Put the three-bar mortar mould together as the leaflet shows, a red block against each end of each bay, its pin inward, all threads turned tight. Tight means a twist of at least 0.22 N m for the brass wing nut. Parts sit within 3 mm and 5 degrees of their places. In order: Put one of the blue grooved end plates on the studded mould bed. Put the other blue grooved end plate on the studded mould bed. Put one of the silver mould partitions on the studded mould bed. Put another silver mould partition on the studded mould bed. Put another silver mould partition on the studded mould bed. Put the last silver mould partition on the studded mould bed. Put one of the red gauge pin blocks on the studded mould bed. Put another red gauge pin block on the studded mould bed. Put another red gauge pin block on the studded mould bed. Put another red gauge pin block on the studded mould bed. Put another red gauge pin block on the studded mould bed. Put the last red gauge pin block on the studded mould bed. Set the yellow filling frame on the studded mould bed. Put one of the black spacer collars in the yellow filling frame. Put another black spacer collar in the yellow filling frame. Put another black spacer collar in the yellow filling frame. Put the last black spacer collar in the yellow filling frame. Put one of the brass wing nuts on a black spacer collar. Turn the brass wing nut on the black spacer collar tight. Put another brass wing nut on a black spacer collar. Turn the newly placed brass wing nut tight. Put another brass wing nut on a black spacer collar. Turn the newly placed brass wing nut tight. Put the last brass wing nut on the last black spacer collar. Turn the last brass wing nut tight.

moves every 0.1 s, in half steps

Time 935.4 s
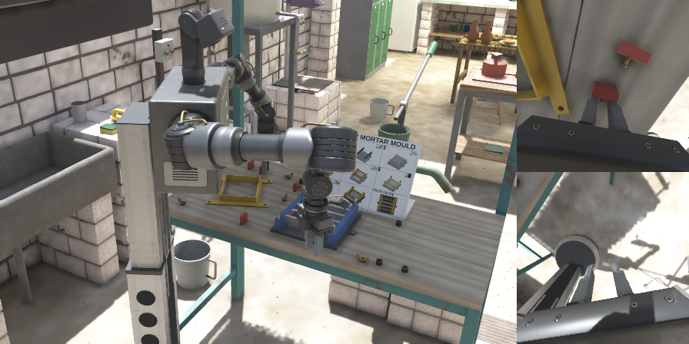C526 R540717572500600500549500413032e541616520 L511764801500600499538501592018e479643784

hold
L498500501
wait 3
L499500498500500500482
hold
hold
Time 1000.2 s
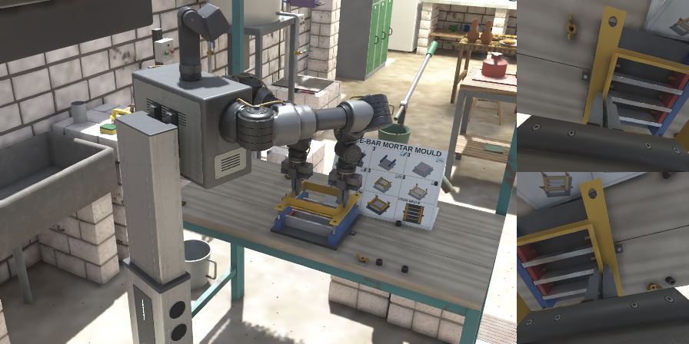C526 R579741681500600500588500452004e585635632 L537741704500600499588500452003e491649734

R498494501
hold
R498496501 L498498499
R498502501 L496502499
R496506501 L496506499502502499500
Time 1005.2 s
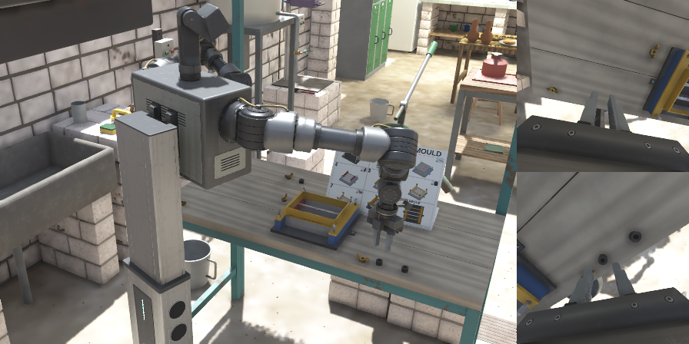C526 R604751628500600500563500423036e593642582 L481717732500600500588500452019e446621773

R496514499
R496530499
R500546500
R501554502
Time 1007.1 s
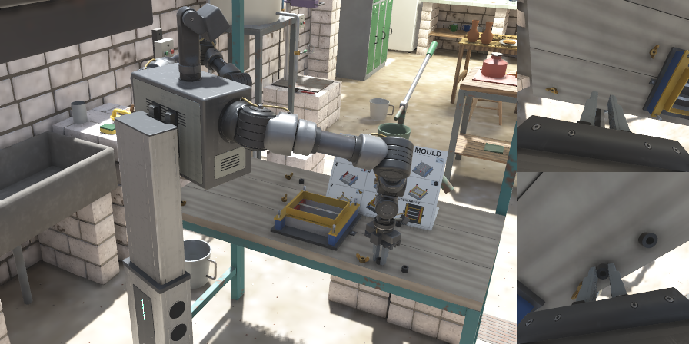C526 R603765628500600500563500423020e592650586 L481717732500600500588500452019e446621773

R494434502
R479422514
R454422529
R429434545
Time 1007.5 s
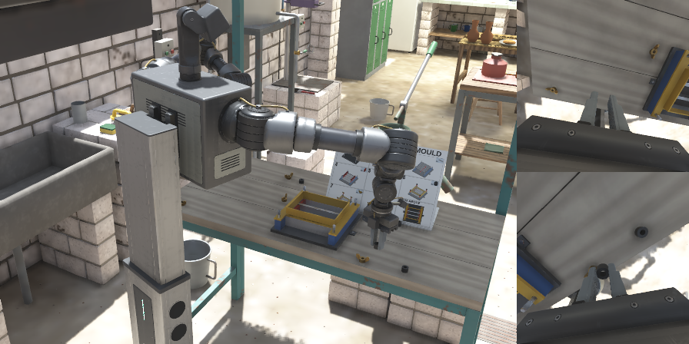C526 R599749631500600501563501423020e593642583 L481717731500600500588500452019e446621773

R416450555
R408464559e503486557
R406474559e501492570
R405482560e497500580
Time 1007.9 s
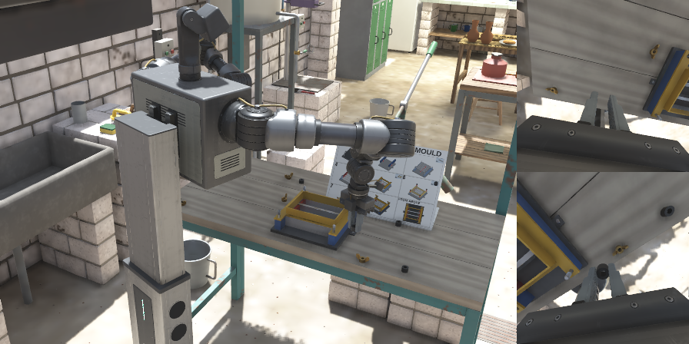C526 R580740643500600500563500423020e594638593 L481717732500600500588500452019e446621773

R405488560e493504587
R403492562
R403494562
R401496563
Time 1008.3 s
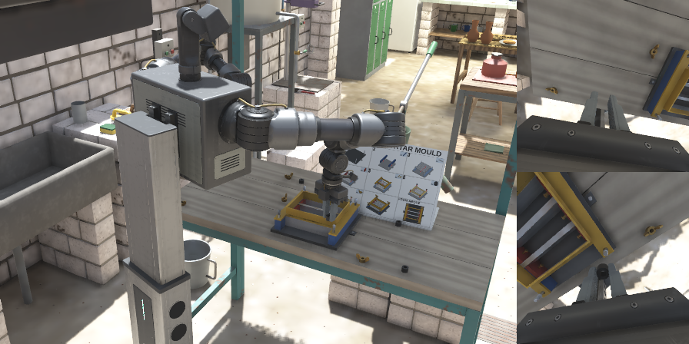C526 R560738656500600500563500423020e592640613 L481717732500600500588500452019e446621773

R401500561
R403502560
R405504562e447514608
R405508560e440512606
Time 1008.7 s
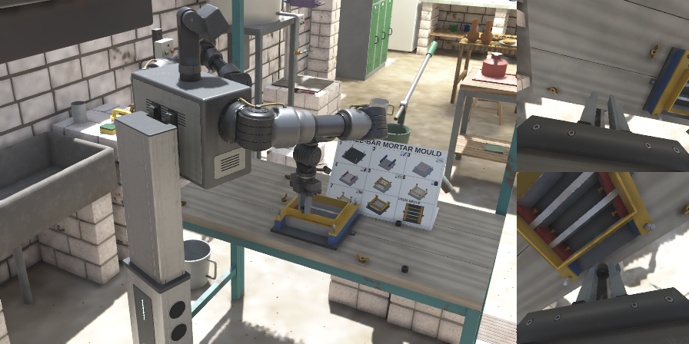C526 R542739667500600500563500423020e583644635 L481717732500600500588500452019e446621773

R408510557
R422512549
R438514540
R459512526
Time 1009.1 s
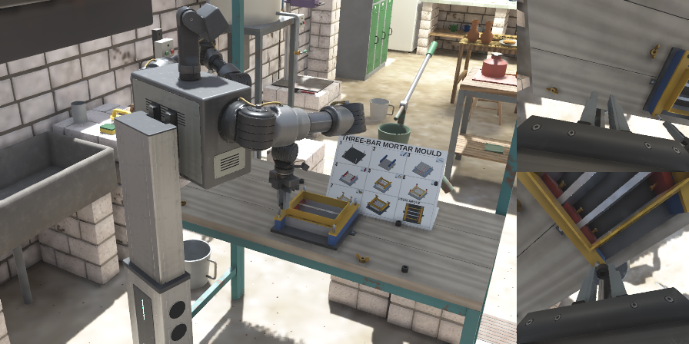C526 R524741678500600500563500423020e571647652 L481717732500600500588500452019e446621773

hold
R498500501
hold
hold
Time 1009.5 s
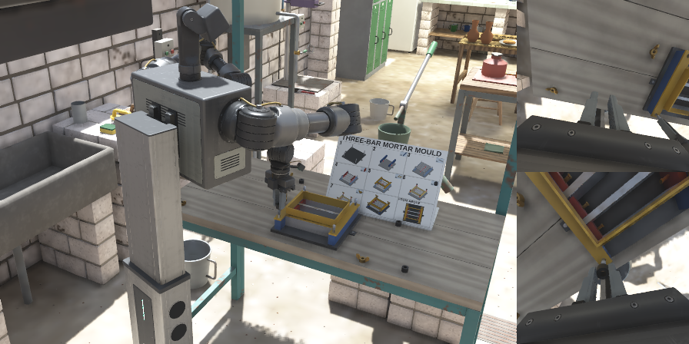C526 R521742681500600500563500423020e569648654 L481717732500600500588500452019e446621773

R500504500
R502510499
R502514499
R502514499500502500500
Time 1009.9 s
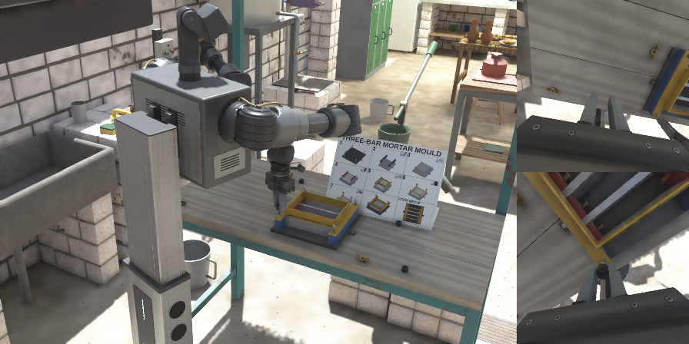C526 R521744681500600500563500423020e569650653 L481717732500600500588500452019e446621773

R500514500
R500512500
hold
R500502500
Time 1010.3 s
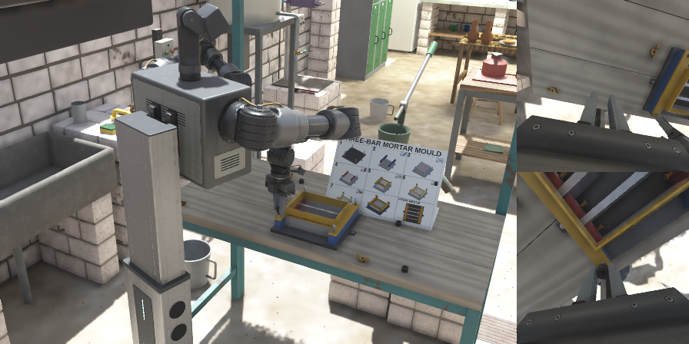C526 R521746681500600500563500422020e569652653 L481717732500600500588500452019e446621773

hold
hold
hold
R500516500
R500532500
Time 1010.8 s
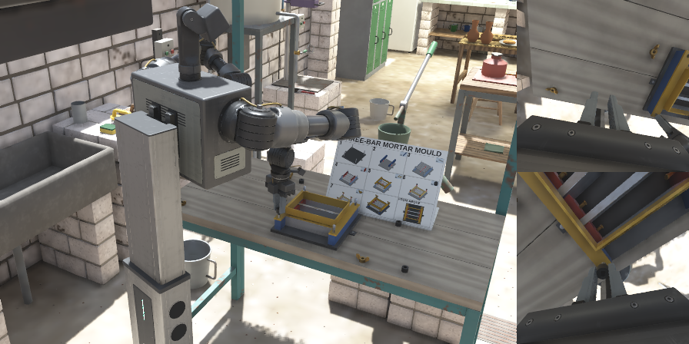C526 R521748681500600500563500422020e568652653 L481717732500600500588500452019e446621773

R499530498
R500514500
hold
R498502501
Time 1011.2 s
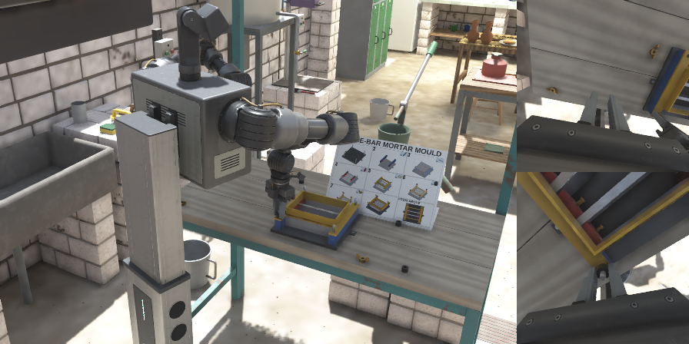C526 R521752681500600500563500422020e568656653 L481717732500600500588500452019e446621773

hold
hold
R500502500500500500515
hold
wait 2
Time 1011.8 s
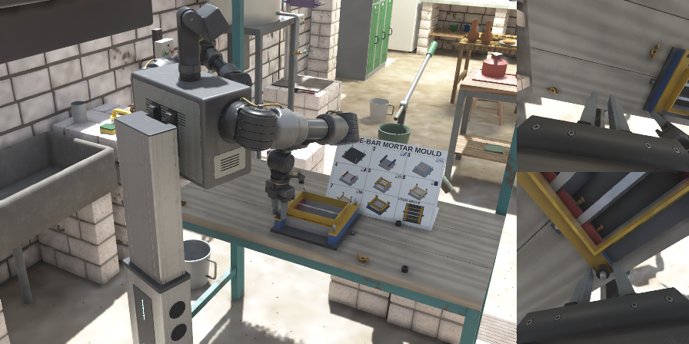C526 R521752681500600500563500422035e568656653 L481717732500600500588500452019e446621773

hold
hold
R499486498
R499464498
R510446493
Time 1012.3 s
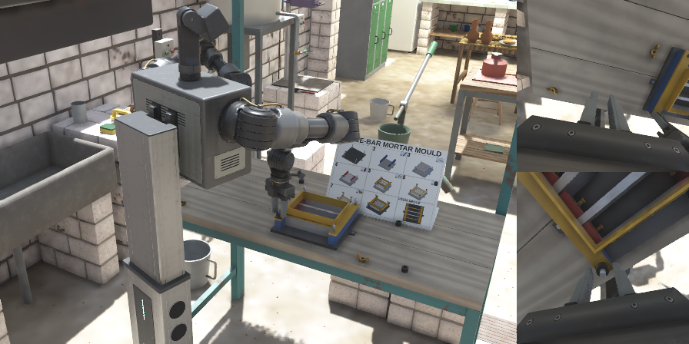C526 R521749681500600501563500422035e568654653 L481717732500600500588500452019e446621773

R532436481
R555442466
R576458452e555452435
R586476445
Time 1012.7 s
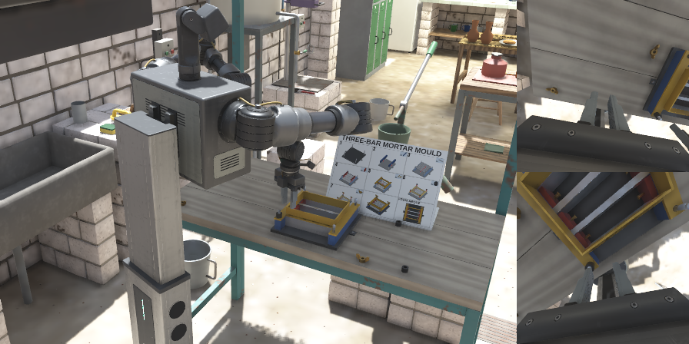C526 R531737674500600501563500422035e578643644 L481717732500600500588500452019e446621773

R592484443
R592488443
R591492446
R590496444
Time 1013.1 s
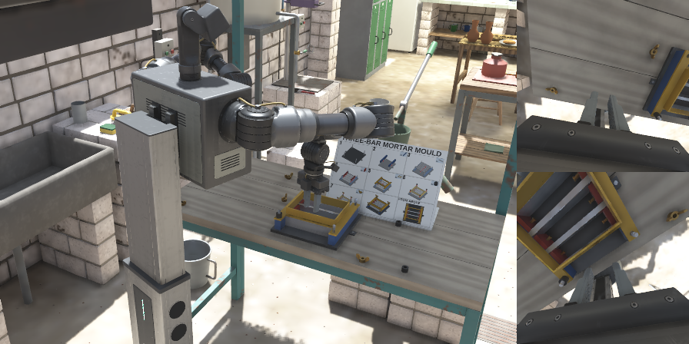C526 R551735663500600501563501422035e589639623 L481717732500600500588500452019e446621773

R592500443
R592502443e522484407
R590504444
R591506446
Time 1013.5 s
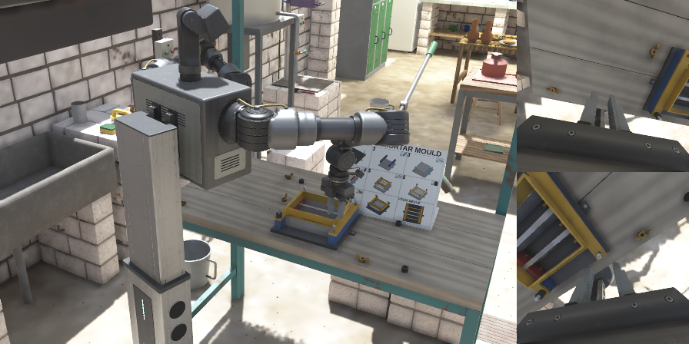C526 R567735652500600500563500422035e594636603 L481717732500600500588500452019e446621773

R593506445
R593508445
R590512444
R590516444499500498500
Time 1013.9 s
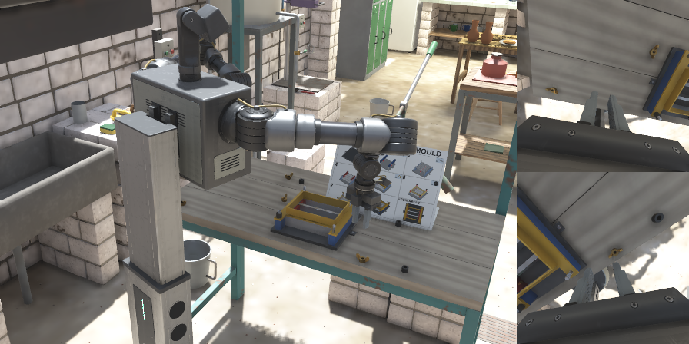C526 R587736641500600500563501422035e594636587 L481717732500600500588500452019e446621773

R588516444e497496459
R591520446
R591524446
R585532447
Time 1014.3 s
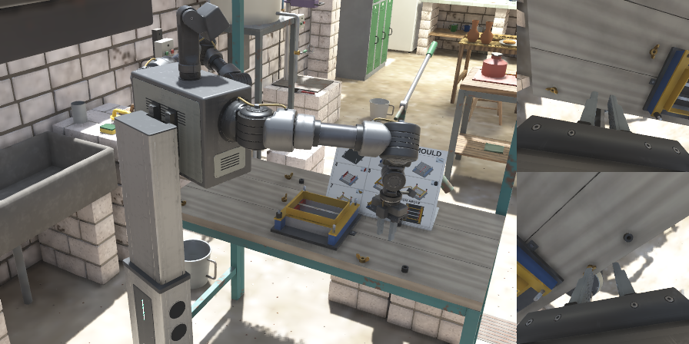C526 R608741627500600500563500422035e593637579 L481717732500600500588500452019e447621773

R578534453
R562540462
R542542474
R522532488
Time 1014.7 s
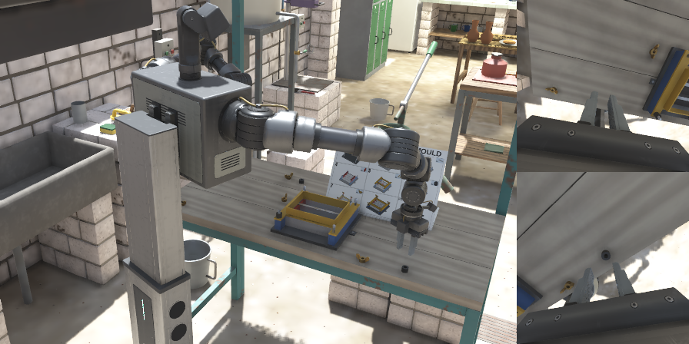C526 R622749619500600500563500422035e593642580 L481717731500600500588500452019e447621773

R507516496
hold
hold
hold
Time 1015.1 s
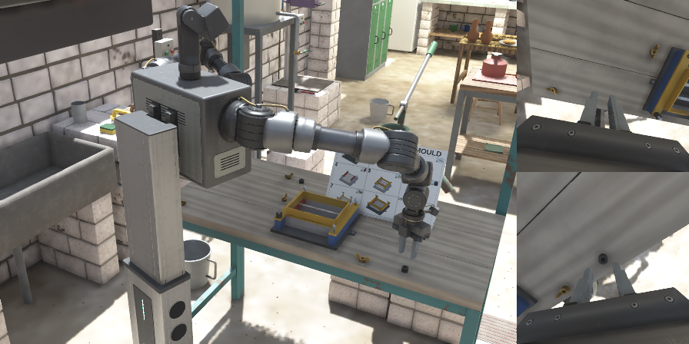C526 R623751619500600500563500422035e593643581 L481717732500600500588500452019e447621773

R500514500
R500532500
R498548501
R500552500
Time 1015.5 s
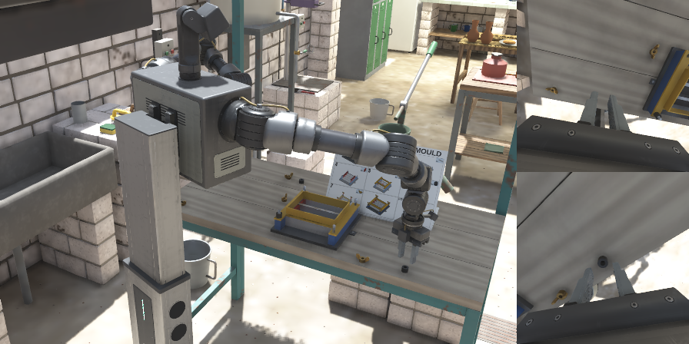C526 R623756619500600500563500422035e593647583 L481717732500600500588500452019e447621773

R500550500
R500542500
R498524501
hold
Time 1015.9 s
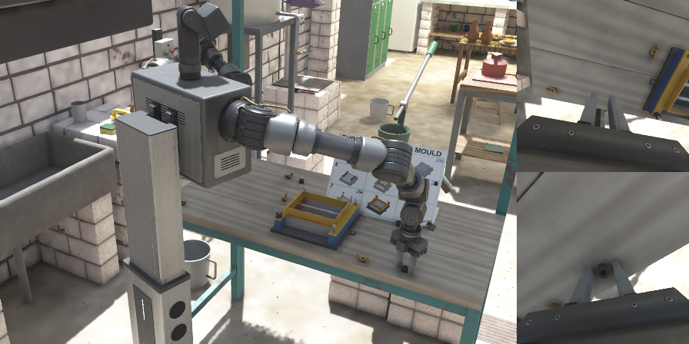C526 R623766619500600500563500422035e592653586 L481717732500600500588500452019e447621773

hold
R500498500500500500464
hold
hold
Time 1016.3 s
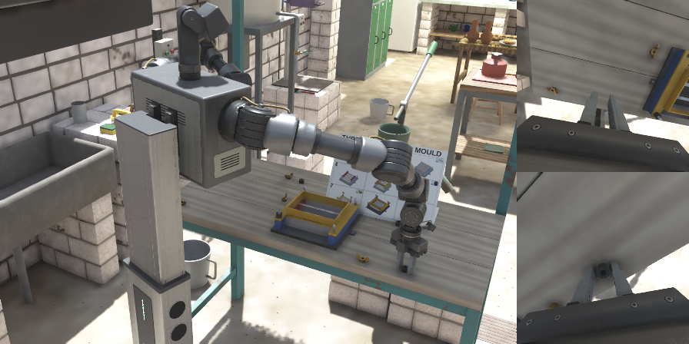C526 R623766619500600500563500422024e592653586 L481717732500600500588500452019e447621773

hold
R500500500
hold
R500498500
R500486500
R500470500
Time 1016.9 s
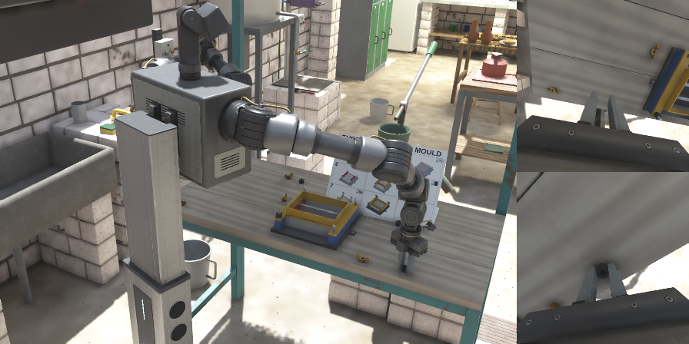C526 R623765619500600500563500422021e592652586 L481717732500600500588500452019e447621773

R500450500
R494438502
R472436518e508456483
R448442535e505458488
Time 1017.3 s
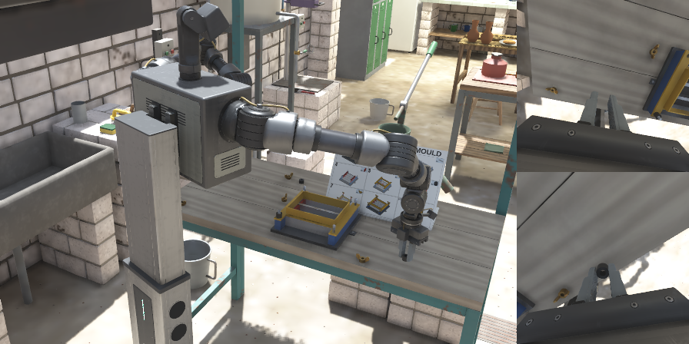C526 R621753620500600500563500422021e593644581 L481717731500600500588500452019e447621773

R428456547e504474501
R419468554e503482512
R416480557
R414484557
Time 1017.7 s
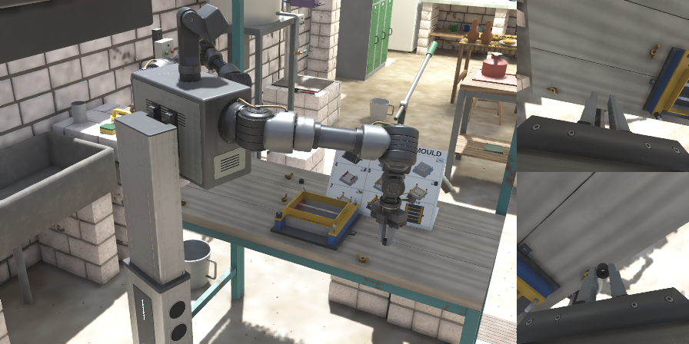C526 R605746631501600500563500422021e594640583 L481717732500600500588500452019e446621773

R414486557
R414488557
R414490557
R412492556
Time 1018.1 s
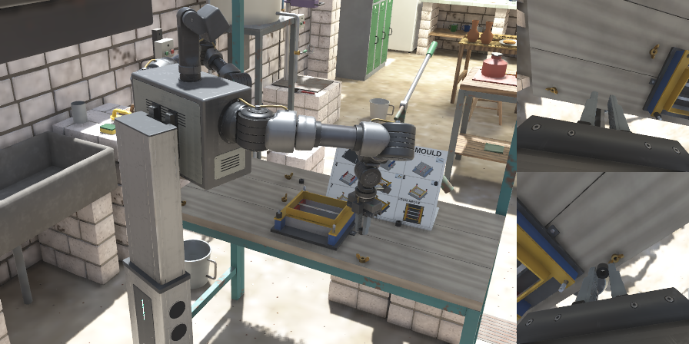C526 R587743643501600500563500422021e594641592 L481717732500600500588500452019e446621773

R417494554e496502568
R425494550
R439494542
R452498530
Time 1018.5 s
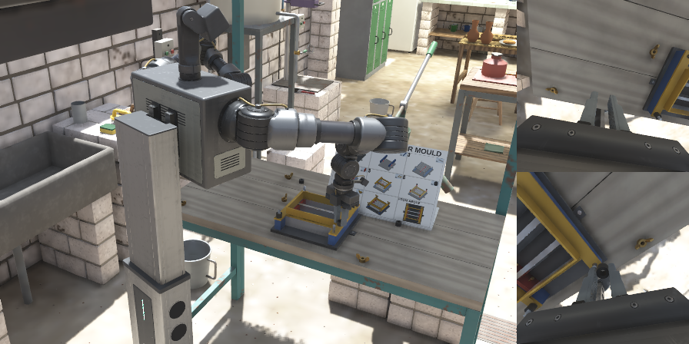C526 R572742652500600500563500422021e593642606 L481717732500600500588500452019e447621773

R473498516
R491500505
hold
hold
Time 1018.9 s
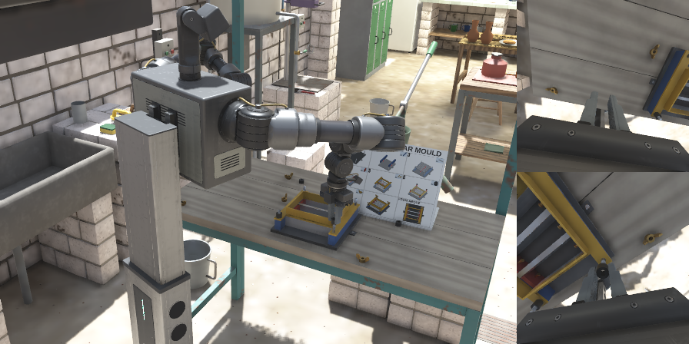C526 R568742655500600500563500422021e592642609 L481717732500600500588500452019e447621773

hold
hold
R500504500
R500510500
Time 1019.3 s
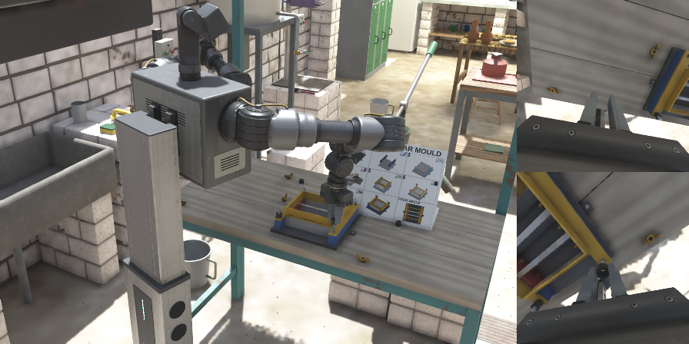C526 R568742655500600500563500422021e592643609 L481717732500600500588500452019e447621773

R500512500
R500512500
R500512500
R500512500
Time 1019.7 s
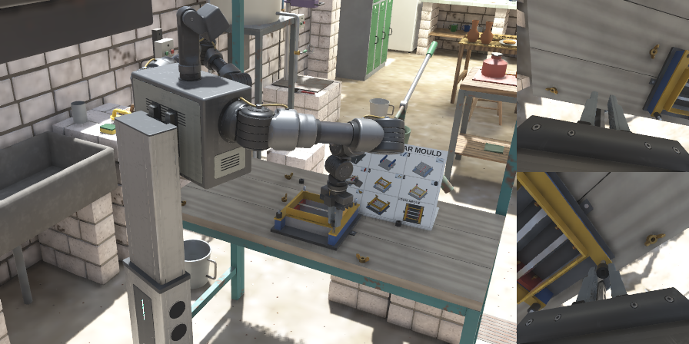C526 R568745655500600500563500422021e592644609 L481717732500600500588500452019e446621773

R499508498
hold
hold
hold
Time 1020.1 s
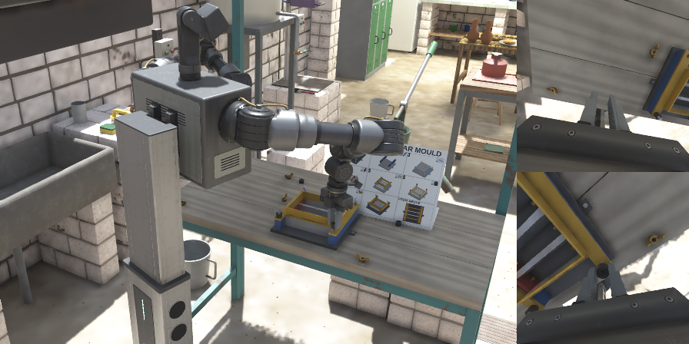C526 R568746655500600500563500422021e592645609 L481717732500600500588500452019e446621773

R498516501
R498532501
R500530500
R500516500
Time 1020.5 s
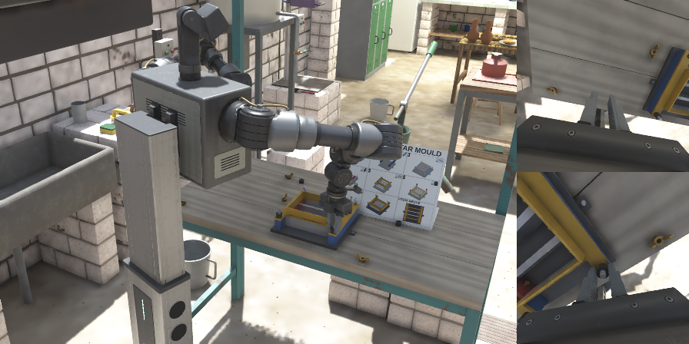C526 R568751655500600500563500422021e591649609 L481717732500600500588500452019e446621773

hold
R500502500
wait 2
R500502500500500500515
hold
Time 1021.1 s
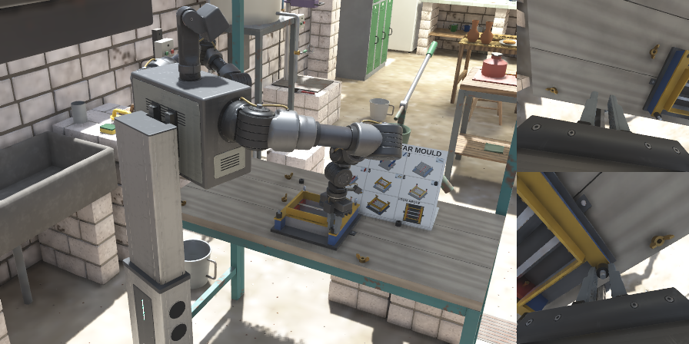C526 R568751655500600500563500422021e591649609 L481717732500600500588500452019e447621773

hold
hold
hold
hold
R500488500
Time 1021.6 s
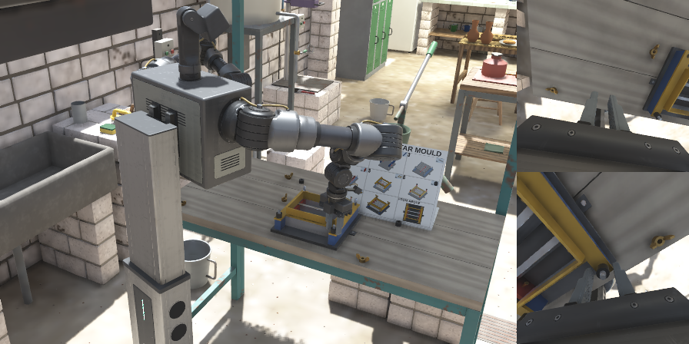C526 R568752655500600500563500422036e591649609 L481717732500600500588500452019e446621773

R502466501
R518446505
R547440512
R571448518e507450490
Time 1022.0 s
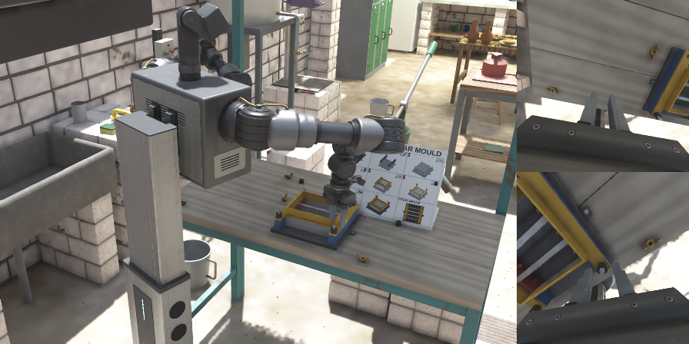C526 R572742656500600500563500422036e592642608 L481717732500600500588500452019e446621773

R584466520
R583480521
R569490516
R544494510
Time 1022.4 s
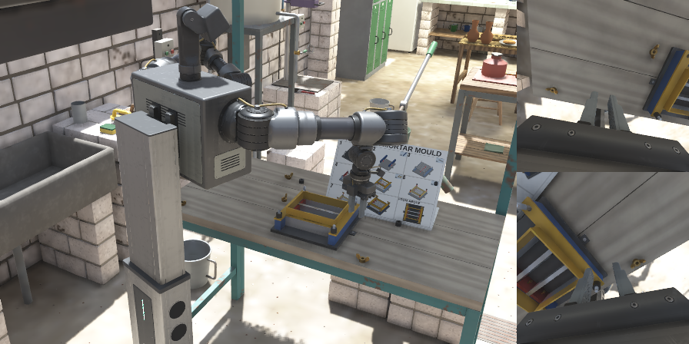C526 R588737660500600500563500422036e593637608 L481717732500600500588500452019e446621773

R518498505
hold
hold
hold
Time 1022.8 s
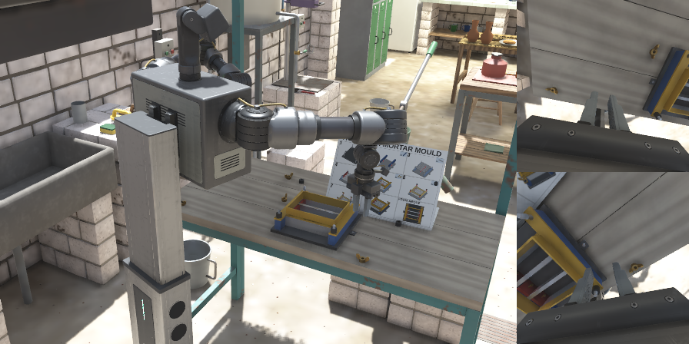C526 R591737661500600500563500422036e593637608 L481717732500600500588500452019e446621773

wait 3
R500500500
hold
hold
B500500503
B501500511
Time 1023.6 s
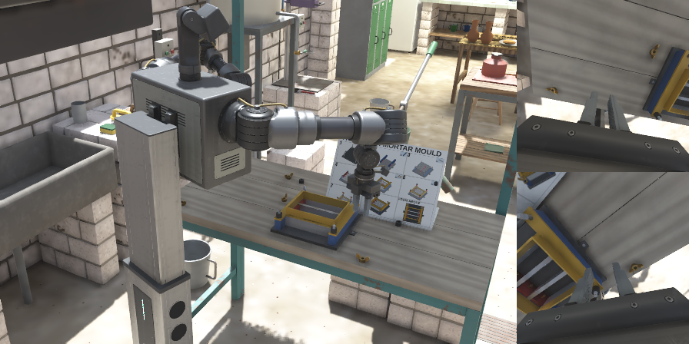C526 R591737661500600500563500422036e593637609 L481717732500600500588500452019e446621773

R500500500 B502500523
R499500502 B504500536
B505500547
R497500505 L497502503 B506500557
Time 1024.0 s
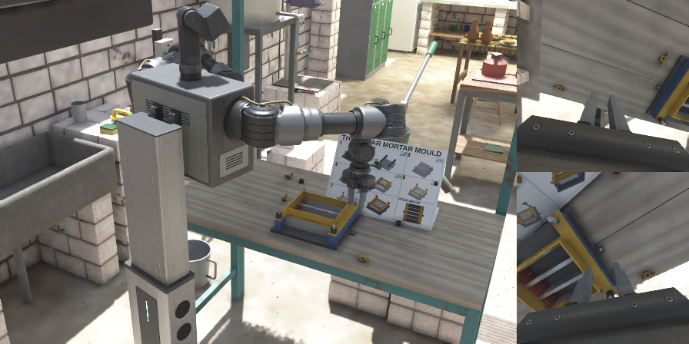C526 R588737677500600500570500429036e595637625 L471717736500600500592500461019e433621774

R499500504 L497500503 B506500564
R499498502 L496500501 B507500569
B507501573
B507501578
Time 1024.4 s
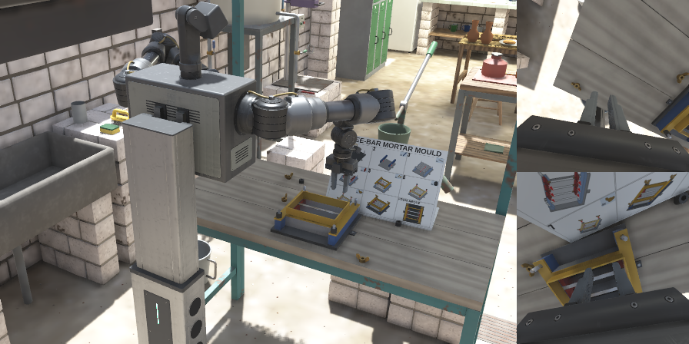C526 R576737708500600500584500445036e594637659 L450717742500600500598500481019e404621771

R498500501 B507501577
B508501575
B507501570
B506501566
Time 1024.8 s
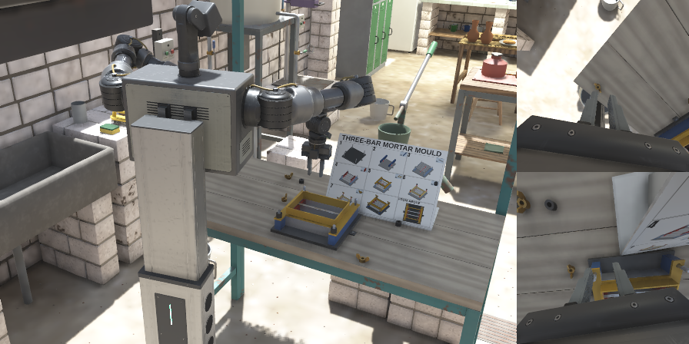C526 R556737739500600500594500465036e584637695 L425717743500600500600500504019e374621761

B506500558
B505500549
R501500498 B504500538
R503500497 B503500528
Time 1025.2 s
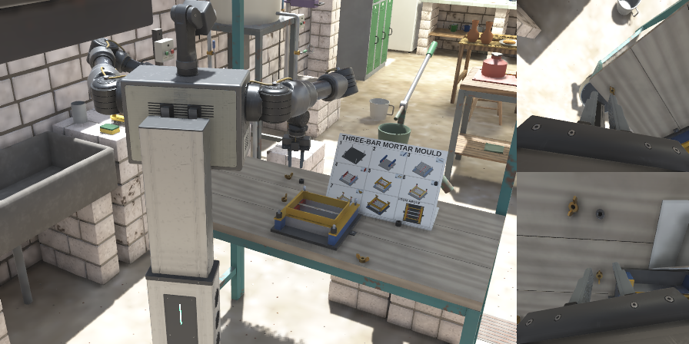C526 R539737757500600500598500480036e574637717 L409717741500600500598500519019e356621751

L504498499 B501500515
R505500496
hold
hold
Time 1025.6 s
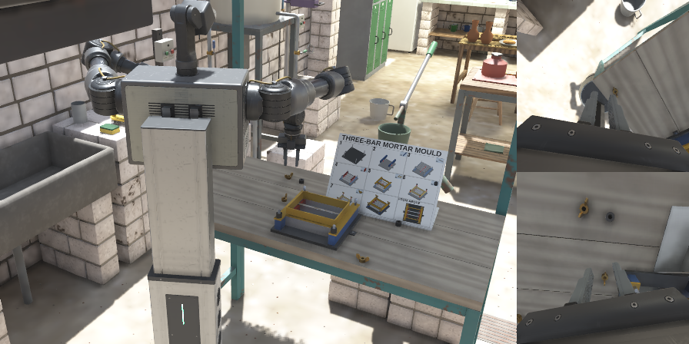C526 R536737759500600500598500483036e572637721 L407717740500600500598500522019e353621749

hold
hold
R509508516
R522518533
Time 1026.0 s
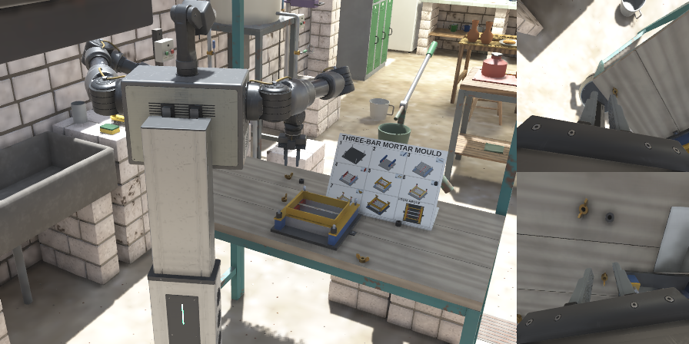C526 R537738760500600500598500483036e572638721 L407717740500600500598500521019e354621749

R534528549
R539536560
R540540563
R537540560
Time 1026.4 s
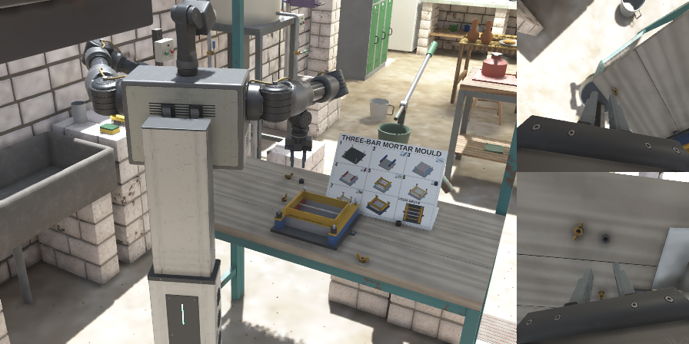C526 R545745771500600500598500483036e566643725 L407717740500600500598500521019e354621749

R527536546
R519532530
R511520516
hold
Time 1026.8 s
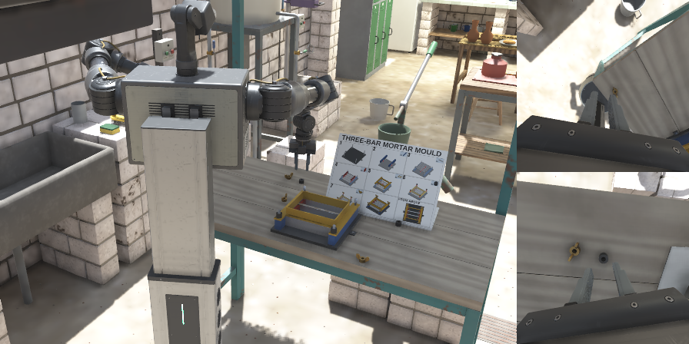C526 R549751779500600500598500483036e559648728 L407717740500600500598500521019e354621749

hold
hold
hold
hold
